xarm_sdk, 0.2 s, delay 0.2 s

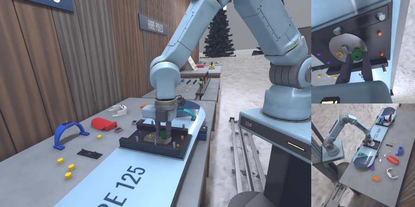R 569 -2 79, 1 0 -100, -72 69 -1, 24. Base. Camera 715 425 325, -25 -92 -30, -96 28 -7
arm.set_servo_cartesian([569.3, -2.2, 79.4, -179.2, 0.4, -133.6])
arm.set_gripper_position(282)
base.move(0.0, 0.0, 0.0)

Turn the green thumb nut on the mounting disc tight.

arm.set_servo_cartesian([575.7, -0.2, 78.8, -179.7, 0.8, -173.3])
arm.set_gripper_position(0)
base.move(-0.1, -0.1, 0.0)
